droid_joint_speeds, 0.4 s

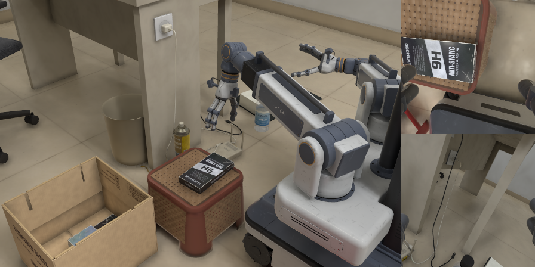R joints 53 77 5 91 -74 -39, 528 -406 430, 93 38 -5, 36 -83 43, 126, tips 0 -75 146, 12 74 147, -12 74 147. L joints -17 99 59 -12 -103 109, 500 90 375, -2 22 -97, 7 -97 -23, 110, tips 0 64 146, 12 -63 146, -12 -63 146. Torso joints 31. Camera -342 1031 1172, 59 -58 -56, -71 -70 -1

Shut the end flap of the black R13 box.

done
